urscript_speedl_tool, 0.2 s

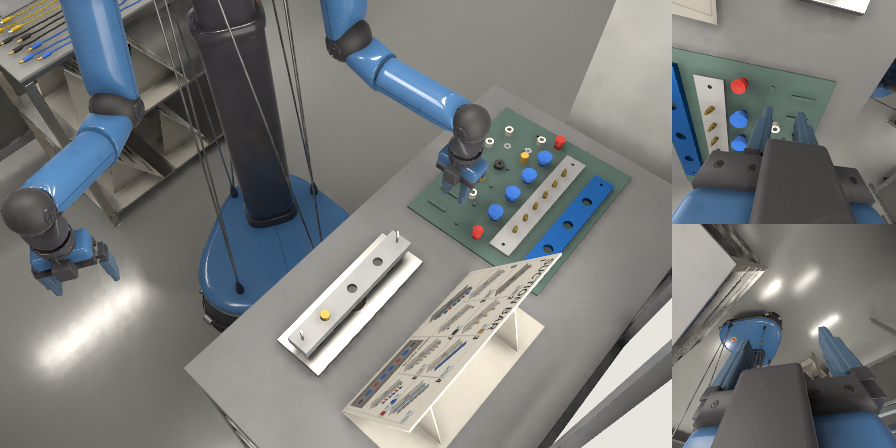R -500 974 516, 0 100 0, -96 0 -27, 94. L 224 1107 789, 0 100 0, -75 0 67, 32. Base. Camera 1207, -3 84 54, 100 4 0

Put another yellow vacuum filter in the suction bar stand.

speedl(in_tool([0.000, 0.000, 0.000, 0.00, 0.00, 0.00]), a=5) # right
rq_move(0) # right
speedl(in_tool([-0.234, 0.015, 0.001, 0.00, 0.00, 0.00]), a=5) # left
rq_move(167) # left
set_base([0.000, 0.000, 0.00])
